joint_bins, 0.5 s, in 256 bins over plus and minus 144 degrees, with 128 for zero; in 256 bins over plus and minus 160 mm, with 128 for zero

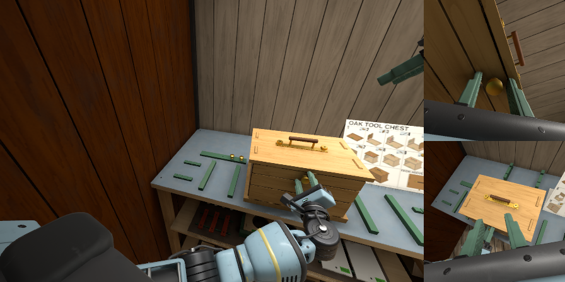R joints 117 12 -47 45 78 -89 -15, 663 -103 531, 46 51 -72, 75 -67 0, 34. L joints 53 -13 -47 64 -66 -64 135, 655 -15 191, 97 26 2, 13 -54 83, 42. Torso joints 492. Base. Head 30 31. Camera 125 46 599, 74 44 -51, 51 -86 0

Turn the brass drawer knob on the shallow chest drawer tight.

128 128 128 128 128 128 128 79 128 128 128 127 128 128 128 0 128 128 128 128 128 128
